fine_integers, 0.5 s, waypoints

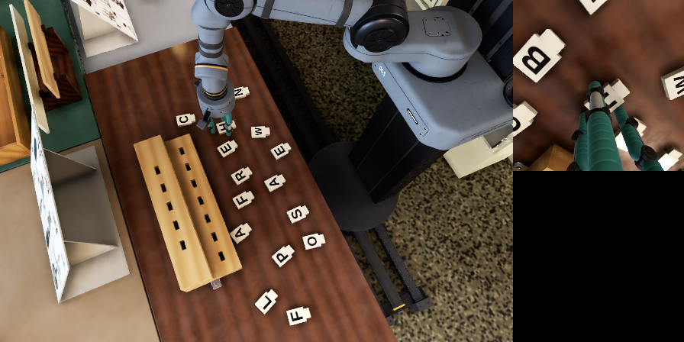R 516 -204 14, 0 0 -100, -100 5 0, 42. Base. Camera 634 344 1013, -15 -34 -93, -92 39 1
51602,-20445,1438,-21670,22734,-3,4211,0,0,0

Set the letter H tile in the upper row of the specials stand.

51604,-20392,2919,-21614,22572,-535,3620,0,4,0
